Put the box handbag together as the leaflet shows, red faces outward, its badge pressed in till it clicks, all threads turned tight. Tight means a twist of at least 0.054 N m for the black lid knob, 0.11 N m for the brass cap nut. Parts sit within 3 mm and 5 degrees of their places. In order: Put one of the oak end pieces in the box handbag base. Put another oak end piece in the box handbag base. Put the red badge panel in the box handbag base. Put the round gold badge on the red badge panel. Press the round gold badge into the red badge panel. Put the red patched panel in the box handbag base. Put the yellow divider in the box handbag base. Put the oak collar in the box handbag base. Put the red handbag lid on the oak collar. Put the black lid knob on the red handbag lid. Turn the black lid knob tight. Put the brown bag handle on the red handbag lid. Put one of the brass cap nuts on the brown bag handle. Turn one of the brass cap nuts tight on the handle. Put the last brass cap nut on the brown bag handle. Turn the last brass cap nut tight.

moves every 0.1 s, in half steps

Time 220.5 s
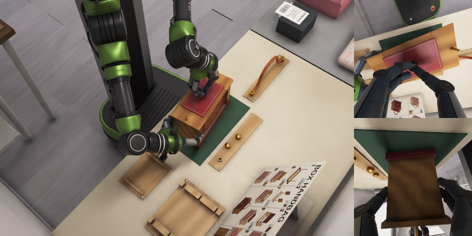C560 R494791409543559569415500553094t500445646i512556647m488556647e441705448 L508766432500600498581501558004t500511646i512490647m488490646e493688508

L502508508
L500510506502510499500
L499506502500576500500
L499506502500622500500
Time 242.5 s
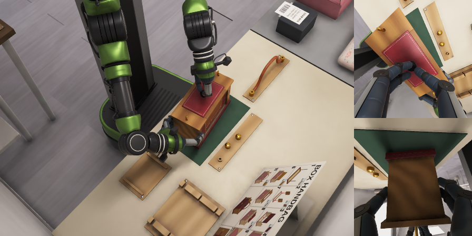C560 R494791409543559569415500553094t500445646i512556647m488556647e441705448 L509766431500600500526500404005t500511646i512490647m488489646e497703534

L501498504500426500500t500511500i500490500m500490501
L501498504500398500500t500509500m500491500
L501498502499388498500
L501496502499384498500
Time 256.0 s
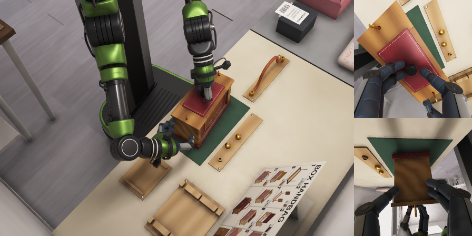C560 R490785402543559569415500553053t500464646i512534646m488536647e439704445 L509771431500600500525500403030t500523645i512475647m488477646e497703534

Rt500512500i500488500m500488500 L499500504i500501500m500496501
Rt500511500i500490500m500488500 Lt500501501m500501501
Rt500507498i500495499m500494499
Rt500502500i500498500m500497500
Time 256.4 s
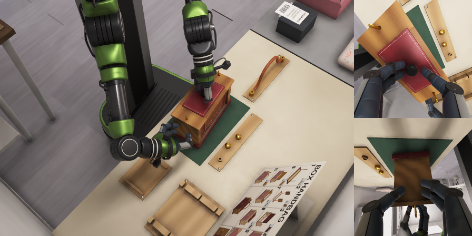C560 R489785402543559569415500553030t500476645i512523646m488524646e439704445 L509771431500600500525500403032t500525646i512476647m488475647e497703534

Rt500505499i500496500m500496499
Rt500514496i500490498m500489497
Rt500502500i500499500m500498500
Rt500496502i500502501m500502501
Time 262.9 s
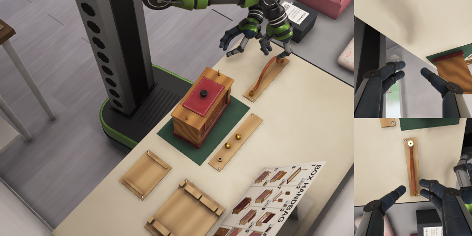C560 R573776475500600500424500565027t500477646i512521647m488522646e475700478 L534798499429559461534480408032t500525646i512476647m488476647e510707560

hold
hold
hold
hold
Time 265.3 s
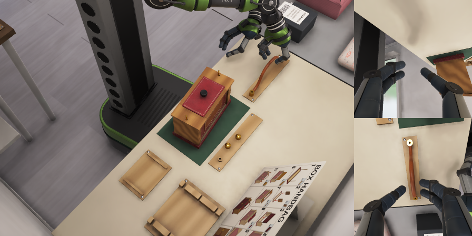C560 R572783475500600500424500565027t500477646i512521647m488522646e477699478 L534799499428557461536483408032t500525646i512476647m488476647e513706559

R498528501
R498526501
R496518501
hold
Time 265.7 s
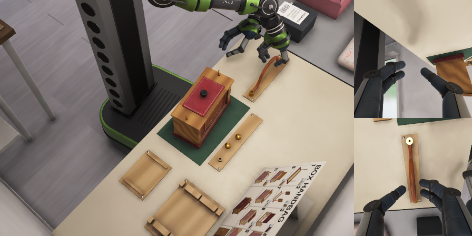C560 R572787475500600500424500565027t500477646i512521647m488522646e479698478 L534799499428557461536483408032t500525646i512476647m488476647e513706559

R498502499
hold
hold
hold
Rt500505500i500495500m500496500
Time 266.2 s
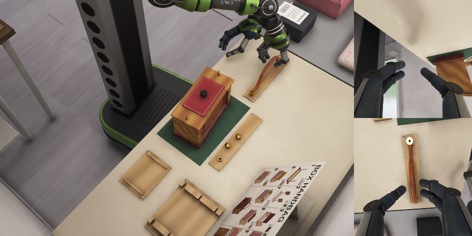C560 R572787475500600500424500565027t500477646i512521647m488522646e479698478 L534799499428557461536483408032t500525646i512476647m488476647e513706559

hold
Rt500505500i500495500m500496500
Rt500505500i500495500m500496500
Rt500505500i500495500m500496500
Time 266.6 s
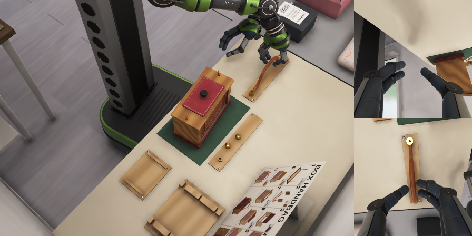C560 R572787475500600500424500565015t500484646i512515647m488517646e479698478 L534799499428557461536483408032t500525646i512476647m488476647e513706559

Rt500505500i500495500m500496500
Rt500504500i500496500m500496500
Rm500496500
Rt500503499i500497499m500499500
Rt500506497i500495498m500497499
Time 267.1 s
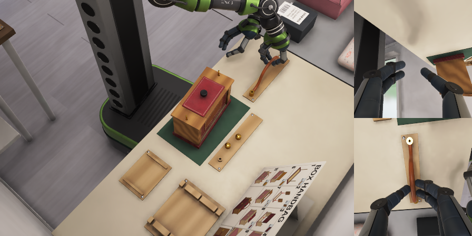C560 R572787475500600500424500565008t500487646i512512647m488513647e479698478 L534799499428557461536483408032t500525646i512476647m488476647e513706559

Rt500510495i500492496m500495497
hold
Ri500491497m500494498
Rt500508497
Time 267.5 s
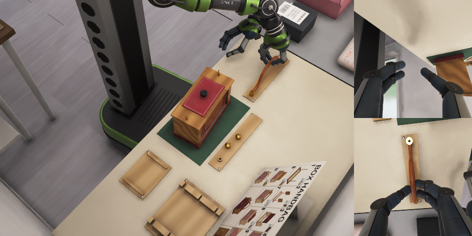C560 R572787475500600500424500565006t500489645i512512647m488512646e479698478 L534799499428557461536483408032t500525646i512476647m488476647e513706559

Ri500491497
hold
hold
R498484501 L497498511506496507500t500508500i500492500m500492500
R498472501 L495498526510494514500t500517500i500484500m500484500
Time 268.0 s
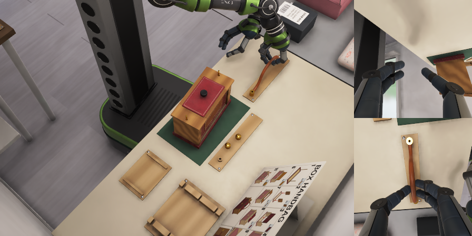C560 R572787475500600500424500565006t500488645i512512647m488512646e479698478 L534799500428557461537484408035t500526646i512474647m488474647e513706559

R498458499 L494498537513494517500t500523500i500477500m500477500
R495448497500504500500 L494500539513494517500t500526500i500474500m500474500
R496444493500510500500 L495500528510496514500t500526500i500474500m500474500
R497448490500516500500 Lt500521499i500480499m500479499
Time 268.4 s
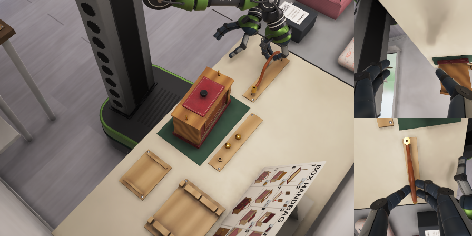C560 R572778475501600500426500568006t500489645i512511647m488512646e476699478 L534799506423552462541494409103t500561646i512441647m488441648e513706560

R497464490 Li500487499
R498480494500508500500
hold
hold
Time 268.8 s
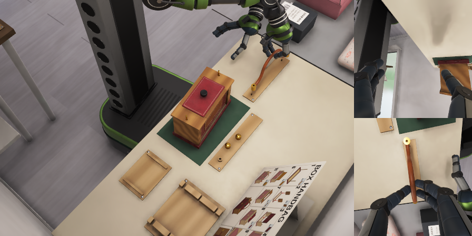C560 R572775474500600500430500571006t500489645i512511647m488512646e475700477 L534799506423551462542495409119t500569645i512432647m488433647e514706560

hold
hold
B502496500
B506485500
B512471499
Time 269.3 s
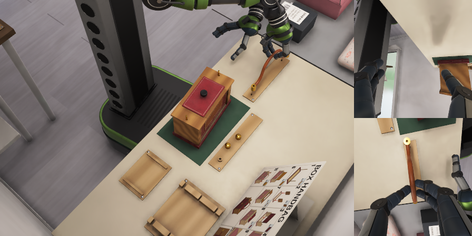C560 R572775472500600499430501571006t500489645i512511647m488512646e475700475 L533799505423551462541495409120t500569645i512432647m488432647e513706558

B517459498
B519454498
B518456498
B514465499
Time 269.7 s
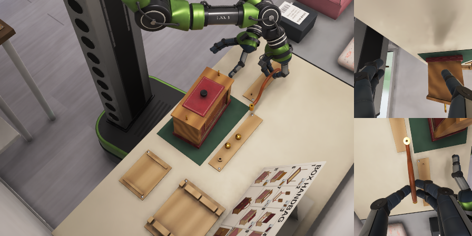C560 R568775449500600501430500571006t500489645i512511647m488512646e471700455 L529799482423552463541496409120t500569645i512432647m488432647e510706538

B508480500
hold
hold
hold
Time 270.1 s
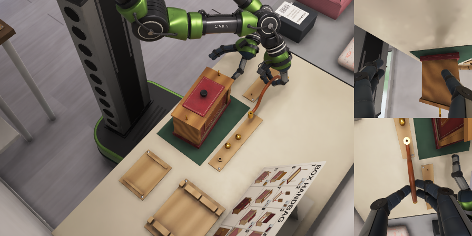C560 R567775446500600500430500571006t500489645i512511647m488512646e470700450 L528799478423551463541495409120t500569645i512432647m488432647e509706533

hold
hold
hold
hold
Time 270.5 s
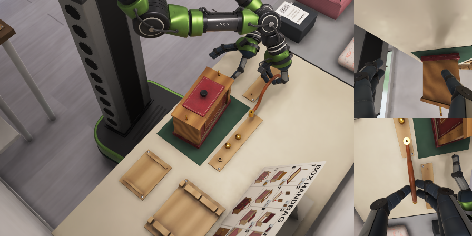C560 R567775445500600500430500571006t500489645i512511647m488512646e470700450 L529799478423551463541495409120t500569645i512432647m488432647e509706533

hold
hold
hold
L499498502
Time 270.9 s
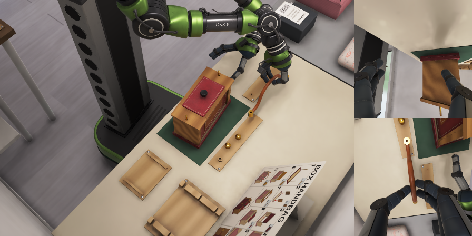C560 R567775446500600500430500571006t500489645i512511647m488512646e470700450 L529799479423551463541495409120t500569645i512432647m488432647e509706533

hold
hold
hold
hold
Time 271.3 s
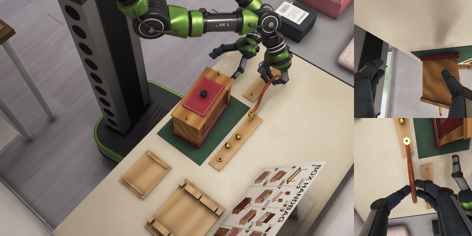C560 R567775445500600500430500571006t500489645i512511647m488512646e470700450 L529799478423551463541495409120t500569645i512432647m488432647e509706533

Rt500508497i500491496m500493497
hold
hold
hold
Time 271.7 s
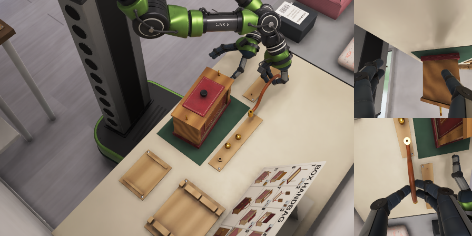C560 R567775446500600500430500571006t500488645i512511646m488512646e470700450 L529799479423551463541495409120t500569645i512432647m488432647e509706533

R484476496500498500500
R471452494
R454424490500496500500
R440404486500494500500 L496498499
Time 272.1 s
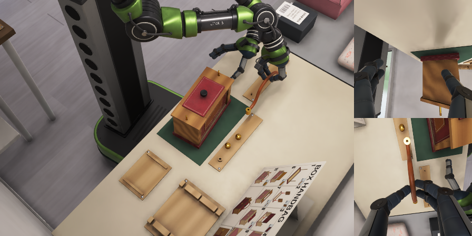C560 R563767445500600500429500570006t500488645i512511646m488512646e465702449 L529799478423551463541495409120t500569645i512432647m488432647e509706533

R429392483500492500500
R420388481500492500500
R411390479500490500500
R404394477501490502500
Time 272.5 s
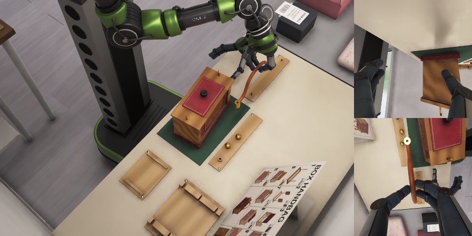C560 R550749441501600500426501567006t500488645i512511646m488512646e452706447 L528799478423551463541495409120t500569645i512432647m488432647e509706533

R395406475501490502500
R387418473501488502500
R376442472501486502500
R369464468501486502500
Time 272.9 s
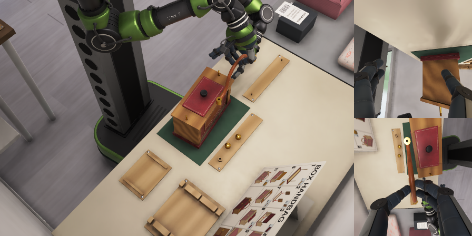C560 R532737437501600500421501562006t500488645i512511646m488512646e438708446 L529799478423551463541495409120t500569645i512432647m488432647e509706533

R369496468501486502500
R375520470501488502500
R395534475500490500500
R420536483500492500500
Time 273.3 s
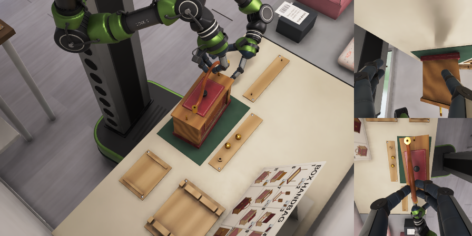C560 R514739433500600501418500557006t500488645i512511646m488512646e417708446 L528799478423551463541495409120t500569645i512432647m488432647e509706533

R450526491
hold
R491504498
hold
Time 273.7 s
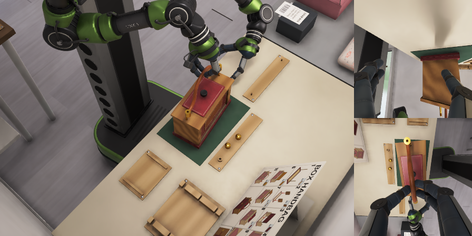C560 R508742431500600501416500555006t500488645i512511646m488512646e409706447 L528799478423551463541495409120t500569645i512432647m488432647e510706533

hold
hold
hold
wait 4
R499498502501502502500
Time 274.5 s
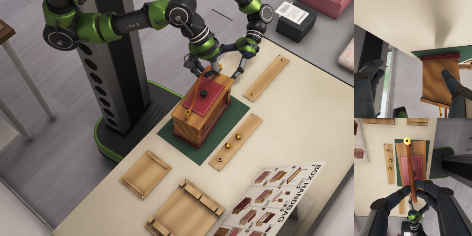C560 R508743431500600501416500555006t500488645i512511646m488512646e409706447 L528799478423551463541495409120t500569645i512432647m488432647e509706533

R499498504502502506500
R501500504502504508500
R501500504502504508500
hold
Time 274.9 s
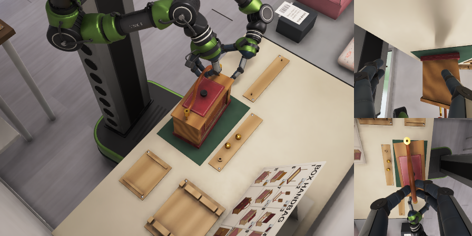C560 R509743432497600502418496557006t500488645i512511646m488512646e412707447 L528799478423551463541495409120t500569645i512432647m488432647e509706533

hold
hold
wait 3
R499500502
hold
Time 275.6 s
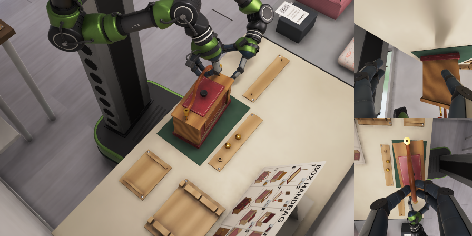C560 R509743432496600502418496557006t500488645i512511646m488512646e413707447 L528799478423551463541495409120t500569645i512432647m488432647e509706533

hold
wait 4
R496502501502502499500
R496506499
R496508499
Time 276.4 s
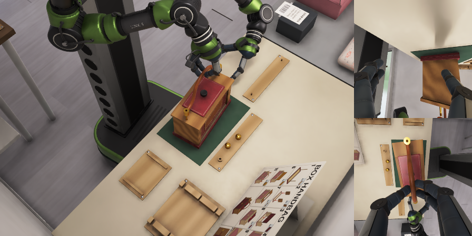C560 R509743432496600503418495557006t500488645i512511646m488512646e412707447 L528799478423551463541495409120t500569645i512432647m488432647e509706533

R498508499
R498508501
R498510501
R498510501
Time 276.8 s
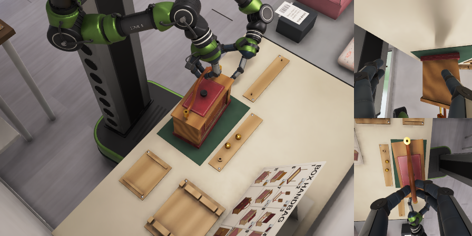C560 R508745432496600503418495557006t500488645i512511646m488512646e412707447 L528799478423551463541495409120t500569645i512432647m488432647e509706533

R498510501
hold
hold
hold
